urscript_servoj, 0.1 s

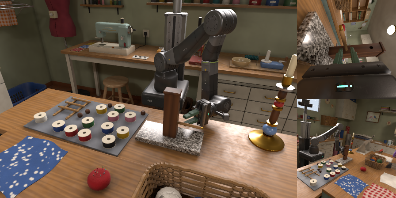R joints -50 60 110 -93 90 -100, 510 193 95, 80 -60 0, 0 0 100, 24. Torso joints 406. Base. Camera 1212 255 570, -84 -27 -48, -31 95 0
servoj([-0.8690, 1.0396, 1.9222, -1.6228, 1.5633, -1.7520])
rq_move(199)
set_torso([0.406])
set_base([0.000, 0.000, 0.0000])

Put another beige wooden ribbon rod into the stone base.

servoj([-0.9002, 0.9650, 2.0029, -1.5772, 1.5350, -1.7496])
